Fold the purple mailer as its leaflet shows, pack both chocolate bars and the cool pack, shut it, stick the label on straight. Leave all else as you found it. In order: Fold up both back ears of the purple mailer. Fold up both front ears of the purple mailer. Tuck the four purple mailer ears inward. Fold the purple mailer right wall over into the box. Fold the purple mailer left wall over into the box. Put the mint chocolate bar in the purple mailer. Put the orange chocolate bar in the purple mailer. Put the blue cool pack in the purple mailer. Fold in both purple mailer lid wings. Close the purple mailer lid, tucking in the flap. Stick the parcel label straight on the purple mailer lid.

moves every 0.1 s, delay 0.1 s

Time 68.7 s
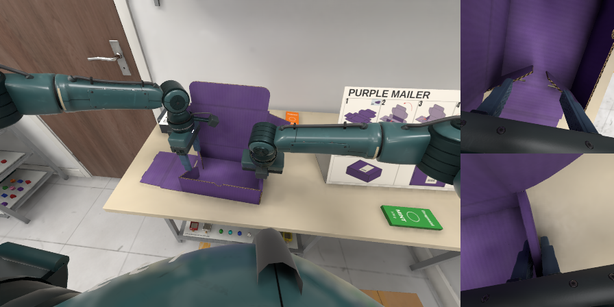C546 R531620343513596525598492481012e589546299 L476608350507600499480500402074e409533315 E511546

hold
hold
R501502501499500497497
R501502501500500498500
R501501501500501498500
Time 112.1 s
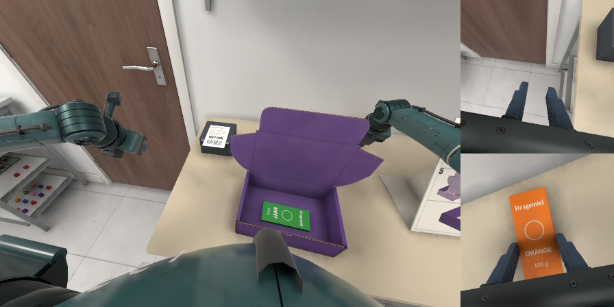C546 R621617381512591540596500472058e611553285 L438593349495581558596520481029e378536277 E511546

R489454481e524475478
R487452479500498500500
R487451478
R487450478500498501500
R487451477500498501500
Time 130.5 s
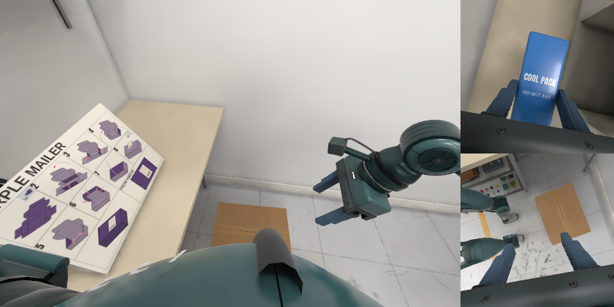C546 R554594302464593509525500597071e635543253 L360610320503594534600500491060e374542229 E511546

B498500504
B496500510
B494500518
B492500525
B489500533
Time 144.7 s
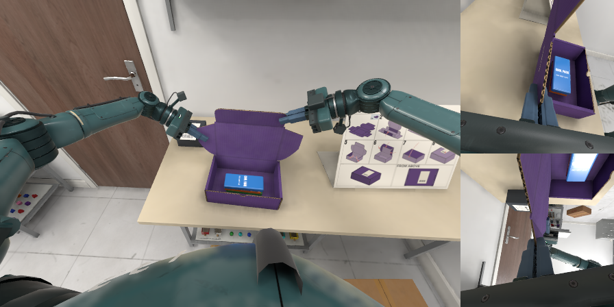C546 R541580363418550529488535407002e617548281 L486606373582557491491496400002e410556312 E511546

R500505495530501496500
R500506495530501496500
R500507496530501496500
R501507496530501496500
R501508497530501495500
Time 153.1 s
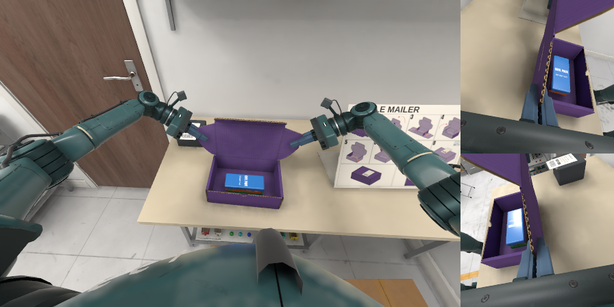C546 R556606365418557504508505600002e599566289 L486606373582557490491495401002e412568309 E511546

Le510518496
Le512518496
R500501499500504500500 L501501498500496501500e505518491
R499501497501512499500 L501502496501488501500
R498501494502519499500 L501502493503482501500
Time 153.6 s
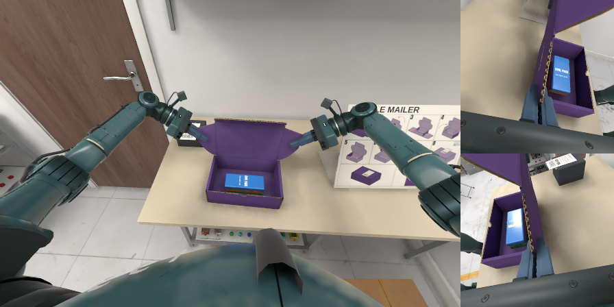C546 R556607365418557504509505599002e600567288 L486606373582557490492495400002e417577306 E511546

R498501493502524499500e538513459 L502502491503478501500
R498501492502526499500 L502502491503475501500
R498501493501527499500 L503502492502474501500
R497501494501527499500 L503502492502474501500
R497502495500526499500 L504502493501475501500
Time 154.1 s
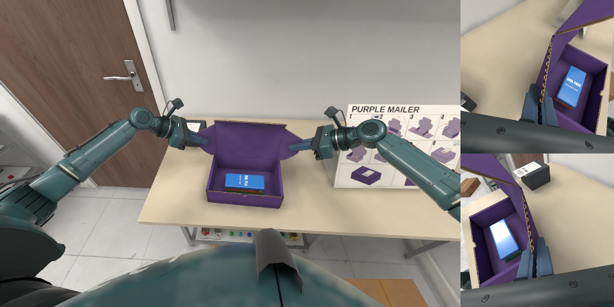C546 R555606362429557540549500587002e618573269 L487605369578557527533500406002e403582292 E511546

R497502495500525500500e509500485 L504502493501476501500
R496502495499524500500e501510488 L505503494500477501500
R496503496499524500500e494519491 L505503494500478501500
R496503496499524500500e487526493 L506503495501477501500
R496504497500525500500 L506503495501476500500
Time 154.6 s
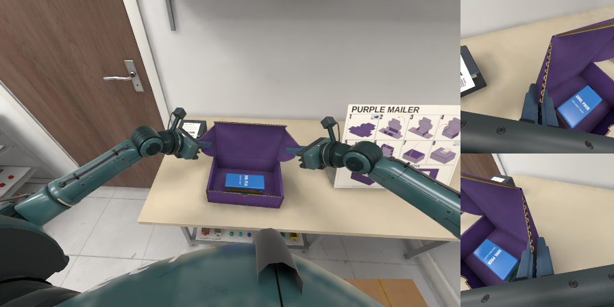C546 R552606359454556569583499556002e621576260 L488605366559556559571500429002e401586284 E511546

R496504498500527500500 L507503496501474500500
R496504498500527500500 L507503496502474500500
R496505498501527501500 L506503496502474500500
R497505498502527501500 L506504496503475499500
R498506497504525501500 L505505494506477498500
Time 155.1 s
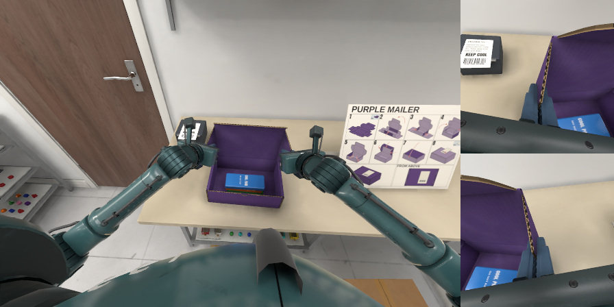C546 R549606357489552585599499513002e606593258 L491606363527552581595500469002e420603277 E511546

R499508495508521501500e469521494 L504506492510482498500
R501510492514515500500e481517484 L501509490515488498500
R502513488519509499500e491515474 L499511487521494498500
R504515487523504497500e497513468 L498513485525498499500
R504516486525503497500e496511470 L497515485526499499500
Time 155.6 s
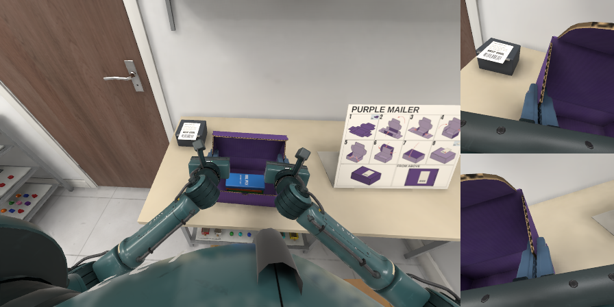C546 R546609353514530594599503485002e594604252 L493608359505531595600496496002e431612264 E511546

R504514488519502497500e495508479 L498512488521500499500
R503508494509502498500 L499507494
L499503498
hold
hold
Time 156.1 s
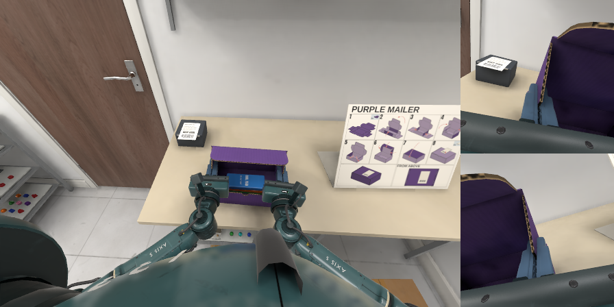C546 R546613348514503599599504486002e593607243 L492613354506504600600496494002e429612254 E511546

R504502500500503500520
hold
hold
R501501501499501500500
hold
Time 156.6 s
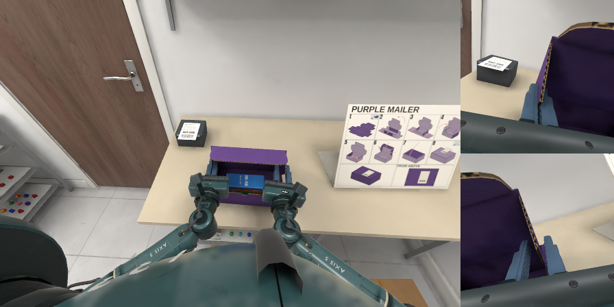C546 R546613348516503599599504484022e592608242 L492613354505504600600496495002e429612254 E511546

hold
R499500495500497497500
R498499486499490493500
R498499478499485490500
R498499475499483489500
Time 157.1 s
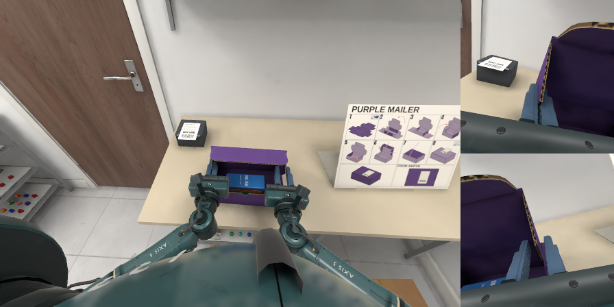C546 R546613344508504600600498492022e596606241 L492613354505504600600496495002e429612254 E511546

R503495476494482490511e544472489
R511487477486480491500e557454495
R516480479480480492520e562438504
R516479481479481493500e554432509
R515480484480483493500e542433508
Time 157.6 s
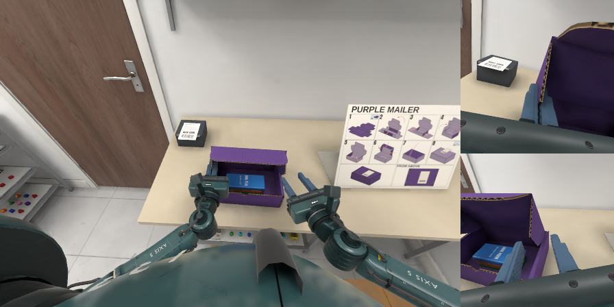C546 R549609333479521595596485524042e621588237 L492613354505504600600496495002e429612254 E511546

R513481487481485494511
R507481495483486495500
R501480502485487496500
R498480505486487496500
R498480505485487496512
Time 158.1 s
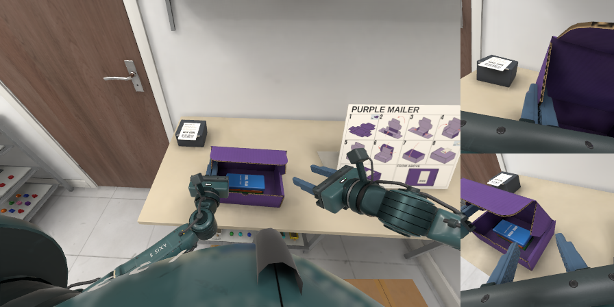C546 R554599328460552575584488554057e635559242 L492613354505504600600496495002e429612254 E511546

R496480507485487497500e499469524
R493479510485486497500
R492478511485486497500
R488480511483484497512e486495536
R479486517479478497500e474501553
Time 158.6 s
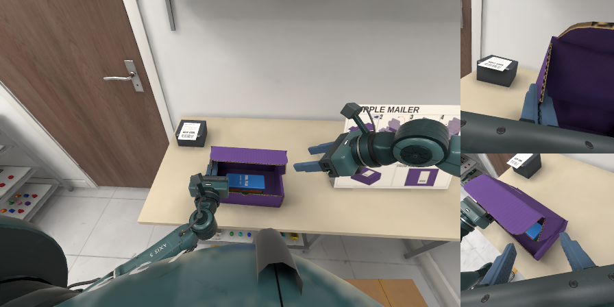C546 R553589332449572548568499573069e635545254 L492613354505504600600496495002e429612254 E511546

R469494520475474498515e459500568
R465499522476474499500e450499567
R467504520478476499514e442502561
R473507517481480500500e442500550
R478506514485485500500e448500537
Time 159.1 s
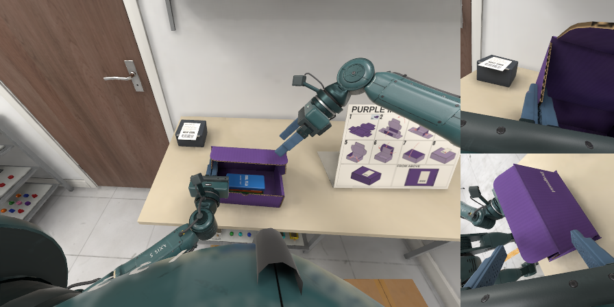C546 R537586343444582488529534590103e613545285 L492613354505504600600496495002e429612254 E511546

R483504512488488499500
R485504511489489499500
R485505511490489499500
R489503508493492499500
hold
